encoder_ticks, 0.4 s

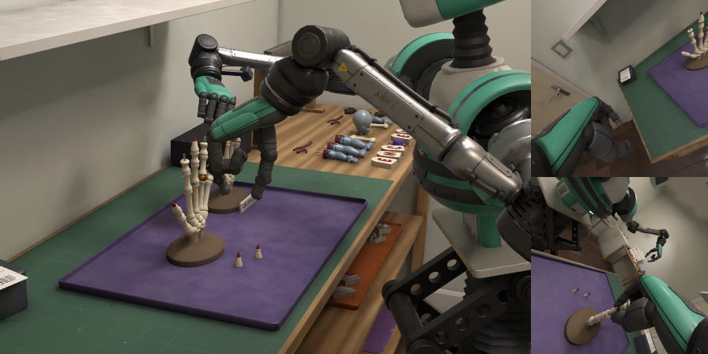R joints 81 66 -61 84 137 -91 -97, 494 -260 214, 13 39 -91, -40 86 31, 0, tips 15 36 125, 16 57 126, 7 45 63, -10 42 56, -22 42 51. L joints 69 82 -29 120 91 -82 17, 459 300 304, 0 -1 -100, -94 34 0, 16, tips 15 -25 125, 15 -68 125, 7 -44 74, -10 -41 66, -22 -39 60. Torso joints 195. Base. Camera 489 1299 644, -6 -95 -31, -100 5 3
2969,2795,1354,3000,3610,1017,940,0,15,36,125,16,57,126,7,45,63,-10,42,56,-22,42,51,2832,2980,1721,3413,3083,1112,2238,16,15,-25,125,15,-68,125,7,-44,74,-10,-41,66,-22,-39,60,195,0,0,2048

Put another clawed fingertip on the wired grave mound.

2958,2790,1352,3000,3605,1028,933,0,16,46,122,17,46,123,7,45,63,-10,42,56,-21,41,52,2832,2980,1721,3413,3083,1112,2238,16,15,-25,125,15,-67,125,7,-43,74,-10,-41,66,-21,-39,59,195,0,0,2048
